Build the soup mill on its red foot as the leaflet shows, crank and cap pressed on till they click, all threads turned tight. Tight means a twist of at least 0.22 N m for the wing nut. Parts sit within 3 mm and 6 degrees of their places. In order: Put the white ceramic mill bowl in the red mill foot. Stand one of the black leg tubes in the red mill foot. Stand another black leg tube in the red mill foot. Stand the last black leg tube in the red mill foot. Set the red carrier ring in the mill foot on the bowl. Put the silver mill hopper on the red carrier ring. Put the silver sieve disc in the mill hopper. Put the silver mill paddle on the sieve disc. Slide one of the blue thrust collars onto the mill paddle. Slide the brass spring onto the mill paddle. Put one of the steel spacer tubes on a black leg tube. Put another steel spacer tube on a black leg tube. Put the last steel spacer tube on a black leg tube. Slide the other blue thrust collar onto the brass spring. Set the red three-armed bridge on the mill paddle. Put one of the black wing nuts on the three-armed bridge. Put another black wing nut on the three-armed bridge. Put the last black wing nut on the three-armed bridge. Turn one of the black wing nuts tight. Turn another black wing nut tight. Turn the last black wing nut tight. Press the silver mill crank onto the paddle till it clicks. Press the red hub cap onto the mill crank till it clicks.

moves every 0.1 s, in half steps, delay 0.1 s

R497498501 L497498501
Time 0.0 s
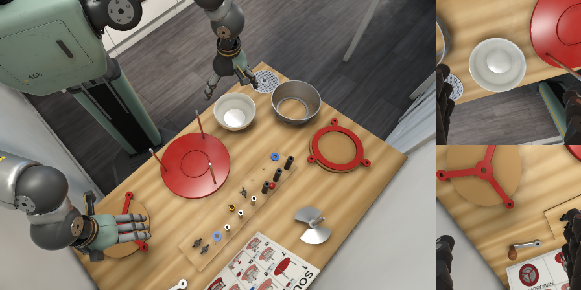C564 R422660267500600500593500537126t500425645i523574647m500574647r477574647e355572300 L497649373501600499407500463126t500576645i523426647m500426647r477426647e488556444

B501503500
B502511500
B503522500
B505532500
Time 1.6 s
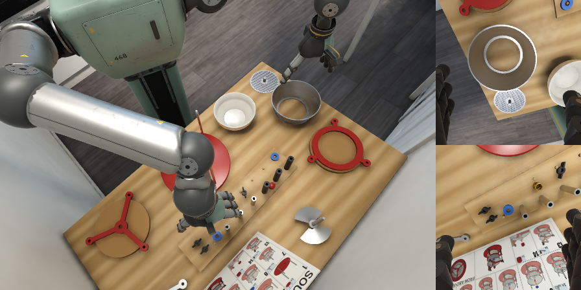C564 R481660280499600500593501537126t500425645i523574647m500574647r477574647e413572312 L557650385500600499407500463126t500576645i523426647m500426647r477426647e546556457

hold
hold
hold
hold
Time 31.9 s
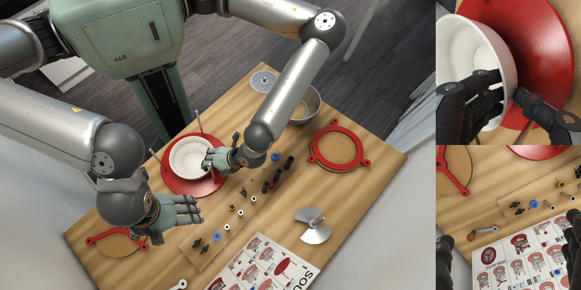C564 R458642273500600500593500537126t500425645i523574647m500574647r477574647e393557312 L479695327447583519577556470005t500515644i523487645m500492645r477488645e551603374

Lt500514501i500487501m500483501r500487501
L497498501t500509501i500491501
Lt500504501
hold
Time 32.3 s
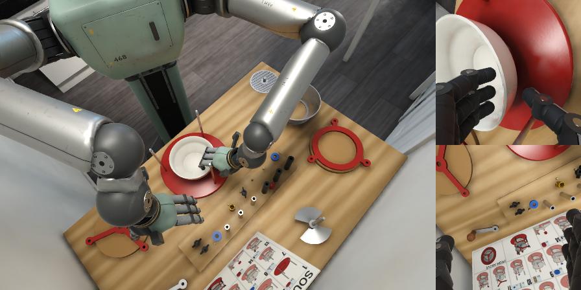C564 R458642273500600500593500537126t500425645i523574647m500574647r477574647e393557312 L479695327448583519577556470033t500527645i523476646m500476646r477476646e551602373

L502484501
L507462498
L509444497
L509436497
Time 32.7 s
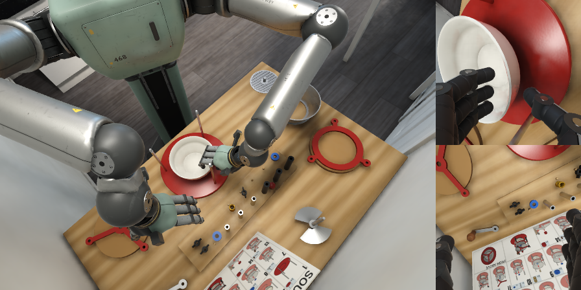C564 R458642273500600501593500537126t500425645i523574647m500574647r477574647e393557312 L481688326448583519577556470034t500527645i523476646m500475646r477475646e552599375

L504430499
L500424500
L498430499
L497446501e497470503
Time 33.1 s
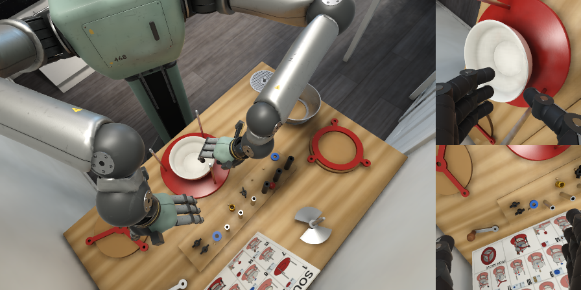C564 R458642273500600500593500537126t500425645i523574647m500574647r477574647e393557312 L482675326448583519577556470034t500527645i523476646m500475646r477475646e553593377

L497466501
hold
hold
L499498502
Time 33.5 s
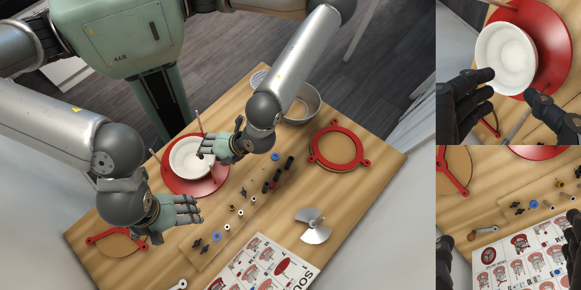C564 R458642273500600500593500537126t500425645i523574647m500574647r477574647e393557312 L482669326448583519577556470034t500527645i523476646m500475646r477475646e553589378

hold
L497498503t500504501i500493502m500496501r500493502
Lt500517504i500475505m500482504r500475505
Lt500532504i500451499m500465503r500451499
Lt500542499i500433483m500459499r500434482
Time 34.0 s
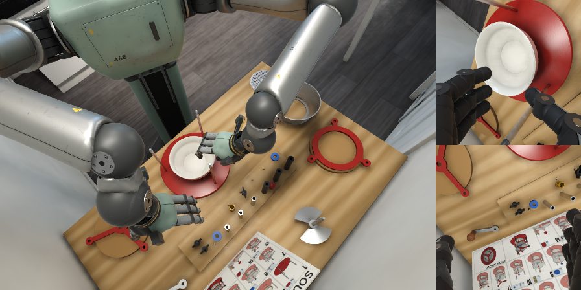C564 R458642273500600500593500537126t500425645i523574647m500574647r477574647e393557312 L482669326448583519577556470053t500535648i523460650m500465649r477460651e553589379

Li500448480m500468496r500449480
hold
Lt500511497i500489491r500488491
Li500496496
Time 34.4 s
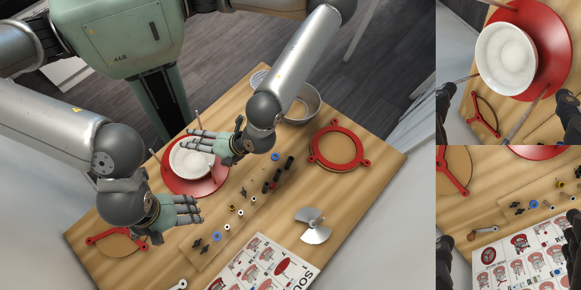C564 R458642273500600500593500537126t500425645i523574647m500574647r477574647e393557312 L482669326448583520577556470123t500570647i523403634m500429647r477402633e553589379

Lt500503499i500496496m500501500
L505498497496500499500t500497499m500504500
L514496494493502496500t500493500m500507500
L519494491494502492500t500491500m500509500
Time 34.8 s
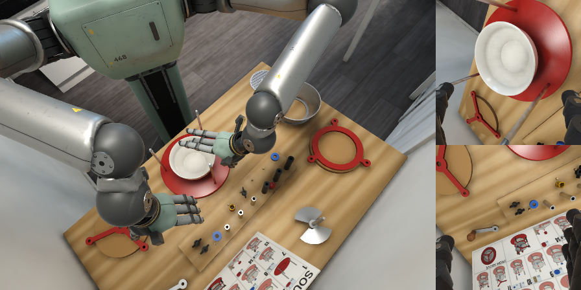C564 R458642273500600500593500537126t500425645i523574647m500574647r477574647e393557312 L483669326448584518578555469124t500572646i523402633m500430647r477398629e553588379

L519494491492502491500t500490500m500510500
L519494491492502493500t500491499m500511499
L521494492492502493500t500493499m500511499
L522496490492502491500t500494499m500511499
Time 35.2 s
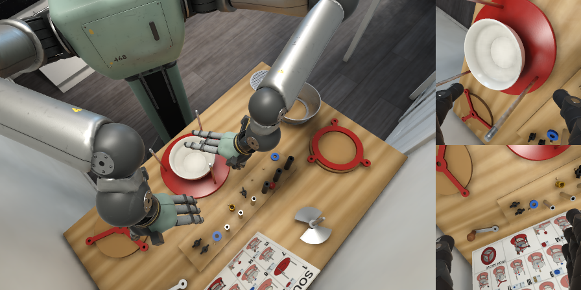C564 R458642273500600500593500537126t500425645i523574647m500574647r477574647e393557312 L487668324453587515580549465103t500562646i523402633m500441647r477398629e553586380

L519496491492500491500t500494499m500510500
L519494491492500491500t500493500m500511497
L519494491492502493500t500492500m500511492
L519496491492502493500t500491500m500511488
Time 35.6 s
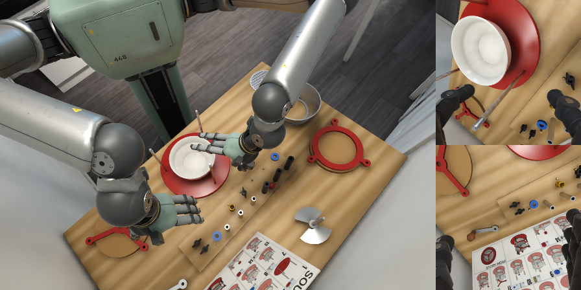C564 R458642273500600500593500537126t500425645i523574647m500574647r477574647e393557312 L492668321458590510582542462083t500555645i523402633m500454646r477398629e554584381

L521496492492500491500t500491498m500510488
L521494492492500491500t500491495m500510492
L519496491492502493500t500491492m500510496
L519498491492502493500t500491489m500503499
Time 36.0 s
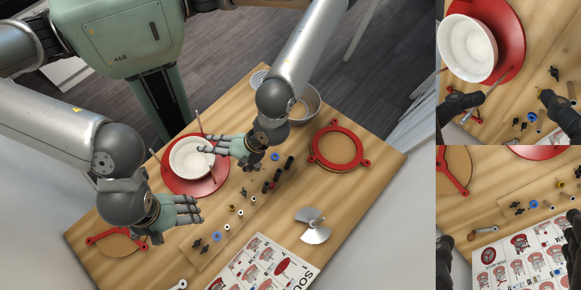C564 R458642273500600500593500537126t500425645i523574647m500574647r477574647e393557312 L498667319463593505584535459059t500545643i523402633m500469632r477398629e554583383

L520500490492500493500t500490488m500503500
L519502491492500493500t500490491m500503499
L521502492492500491500t500492495
L521504492492500491500t500493499m500502500e497490501
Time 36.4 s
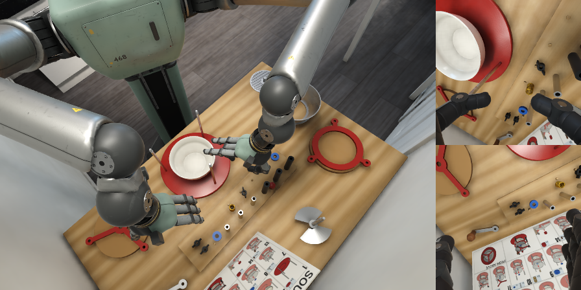C564 R458642273500600500593500537126t500425645i523574647m500574647r477574647e393557312 L503667316469595499586528456038t500531629i523402633m500475631r477398629e555582385

L519504491492500493500t500502504i500496497m500507498r500501501
L519506491492500493500t500497501i500498498m500500501r500500499
L519508491492500493500i500496496
L519510491492500493500m500497501r500499499
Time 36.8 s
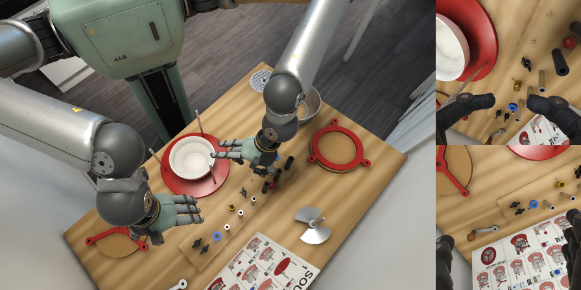C564 R458642273500600500593500537126t500425645i523574647m500574647r477574647e393557312 L508669314474596493587520455032t500528630i523400632m500478630r477399630e555581386

L519514491492500493500
L519516491492500493500
L519516491492500493500
L519516491492500493500
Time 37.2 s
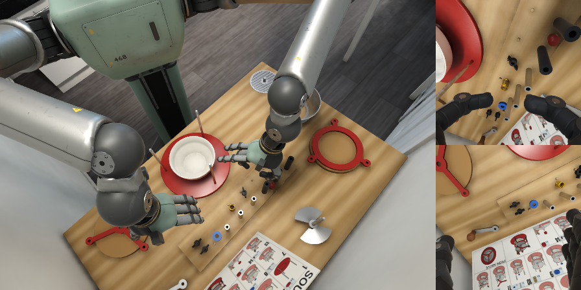C564 R458642273500600500593500537126t500425645i523574647m500574647r477574647e393557312 L513672312478597488588514454032t500526629i523398629m500476631r477397629e556582387

L517518493494500494500
L516520495494500494500
L514520494494500494500
L514520494493500496500
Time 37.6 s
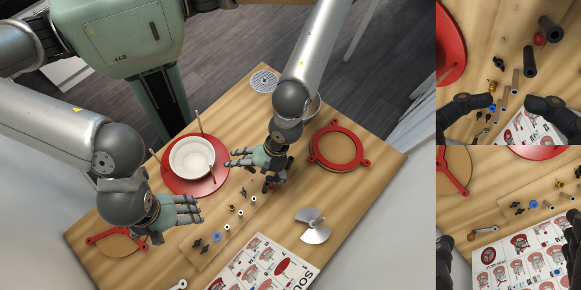C564 R458642273500600500593500537126t500425645i523574647m500574647r477574647e393557312 L518677309483597482588507453032t500526629i523398629m500476631r477397629e557585388

L514522494493500496500
L514522494493500496500
L515520492494500494500
L510512495
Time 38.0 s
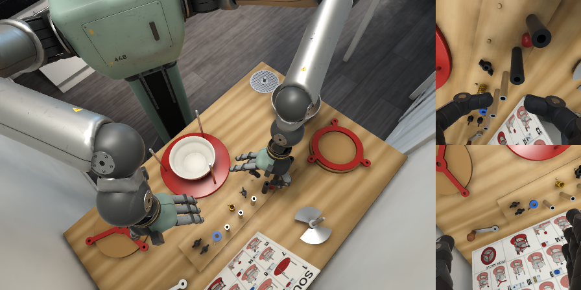C564 R458642273500600500593500537126t500425645i523574647m500574647r477574647e393557312 L522682308486597478588502453032t500526629i523398629m500476631r477397629e558588389

hold
L497498501498500499500
hold
hold
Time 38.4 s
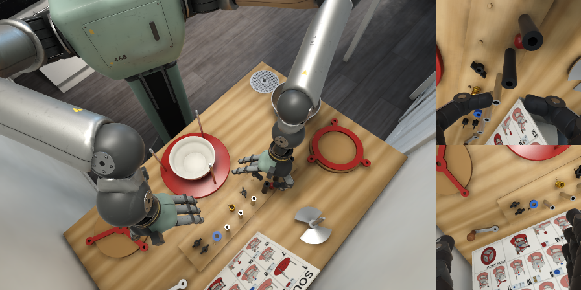C564 R458642273500600500593500537126t500425645i523574647m500574647r477574647e393557312 L523683307487596476588500453032t500526629i523398629m500476631r477397629e559588389

L497506501
L497518503500498500500
L497524503
L497526501
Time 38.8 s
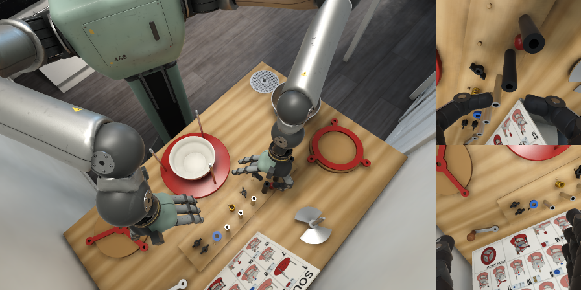C564 R458642273500600500593500537126t500425645i523574647m500574647r477574647e393557312 L523685307488596476588500453032t500526629i523398629m500476631r477397629e559589389

L497526501
L497526501e495508488
L497518503
hold
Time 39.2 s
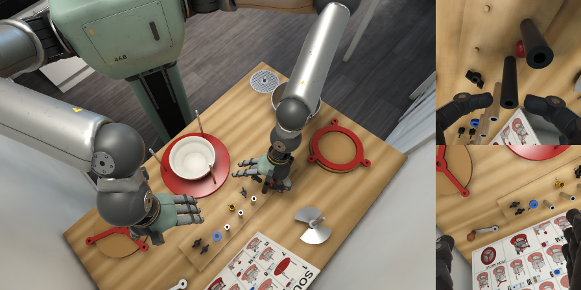C564 R458642273500600500593500537126t500425645i523574647m500574647r477574647e393557312 L523692307488596476589500454032t500526629i523398629m500476631r477397629e558592387

hold
Lm500501500
Lt500496500m500504500
Lt500493500m500508500
Lt500490500m500510500
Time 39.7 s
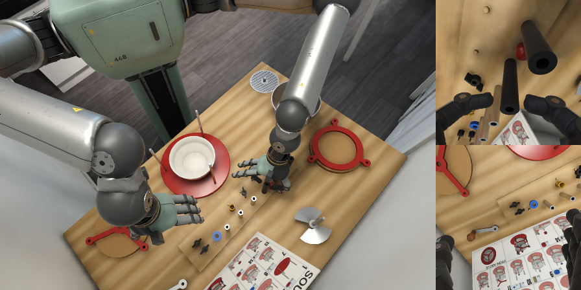C564 R458642273500600500593500537126t500425645i523574647m500574647r477574647e393557312 L523692307488596476589500454030t500525629i523398629m500477631r477397629e558592387

Lt500500499m500502499
Lt500499498i500502502m500504497r500503503
Lt500497497i500505504m500507496r500506505
Lt500494497i500506505m500509496r500506505
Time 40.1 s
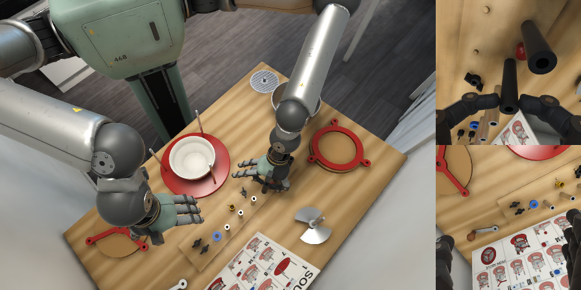C564 R458642273500600500593500537126t500425645i523574647m500574647r477574647e393557312 L523692307488596476589500454018t500520629i523398629m500484630r477398629e558592387

Li500506505r500506505
L497488501t500494498i500506505m500507497r500506505
L497474501i500507505m500508497r500507505
L497468501t500494498i500507504r500507505
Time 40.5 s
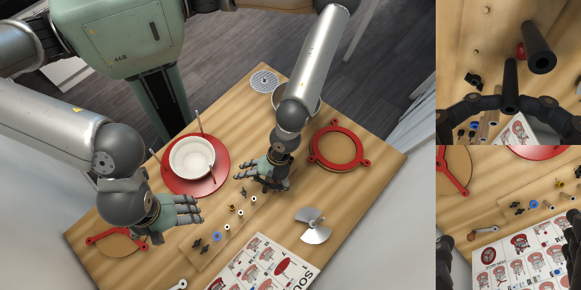C564 R458642273500600500593500537126t500425645i523574647m500574647r477574647e393557312 L523692307488596476589500454014t500518628i523405635m500487629r477404635e558592388

L497470501i500507504
L498478499t500494498i500507504m500509496r500505503
Li500507504
Li500507504r500503502
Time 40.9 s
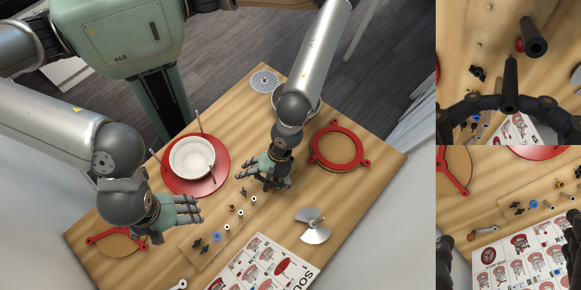C564 R458642273500600500593500537126t500425645i523574647m500574647r477574647e393557312 L523686307488596476589500454013t500518628i523414641m500486629r477413641e559589389

Li500506503r500503502
L497496503
L497478503i500503501r500501500
L496452501
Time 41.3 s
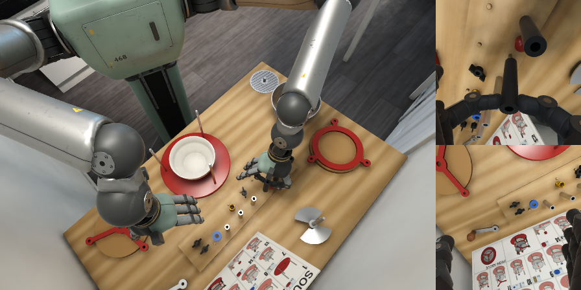C564 R458642273500600501593500537126t500425645i523574647m500574647r477574647e393557312 L523685307488596476589500454013t500517628i523421644m500486630r477416643e559588389

L478432503
L453424510m500510495r500503501
L442416511e485458493
L444412512r500504502e481450494
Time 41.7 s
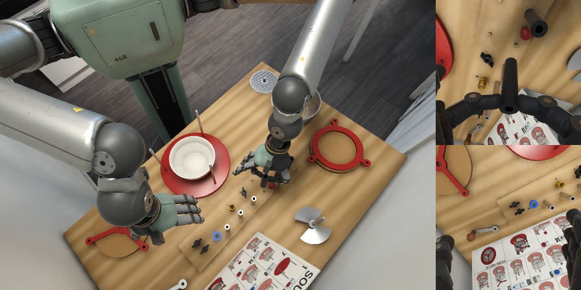C564 R458642273500600500593500537126t500425645i523574647m500574647r477574647e393557312 L518673308487596476589500454013t500517628i523422645m500486630r477416643e558583390

L439414512r500504502
L429424513
L420430514
L417434518499502502500
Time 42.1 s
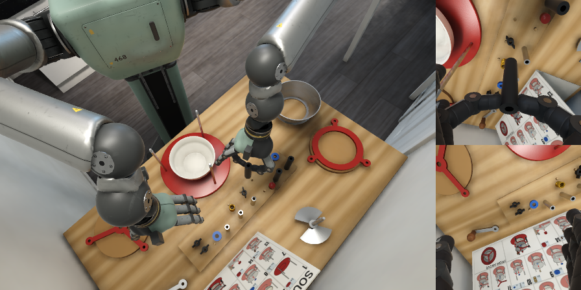C564 R458642273500600500593500537126t500425645i523574647m500574647r477574647e393557312 L505655310488596476589500454013t500517628i523422645m500486630r477421645e554573389

L419438516
L421440517e465458478
L428452515e465462478
L442468511501500503500
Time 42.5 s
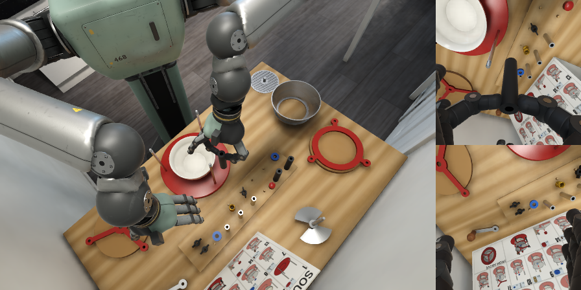C564 R458642273500600500593500537126t500425645i523574647m500574647r477574647e393557312 L488642314487596475588500453013t500517628i523422645m500486630r477422645e548565385

L464484508
hold
hold
hold
